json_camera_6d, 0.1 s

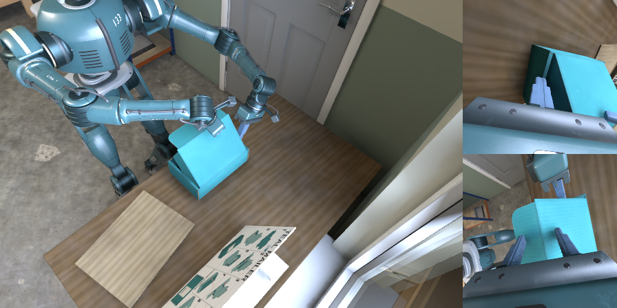R -66 -99 1032, 6 9 99, 66 75 -11, 60. L 28 -64 1143, -39 78 49, -58 20 -79, 0. Base. Camera 986, 5 -56 -82
{"right": {"position": [-0.066, -0.099, 1.032], "rotation": [0.751, -0.660, 0.013, 0.658, 0.745, -0.108], "gripper": 0.060}, "left": {"position": [0.028, -0.064, 1.143], "rotation": [0.714, 0.593, -0.372, -0.580, 0.204, -0.789], "gripper": 0.000}, "base": [0.000, 0.000, 0.000]}

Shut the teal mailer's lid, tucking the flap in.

{"right": {"position": [-0.066, -0.095, 1.038], "rotation": [0.714, -0.700, 0.018, 0.686, 0.694, -0.218], "gripper": 0.056}, "left": {"position": [0.027, -0.058, 1.153], "rotation": [0.714, 0.597, -0.366, -0.580, 0.212, -0.787], "gripper": 0.000}, "base": [0.000, 0.000, 0.000]}
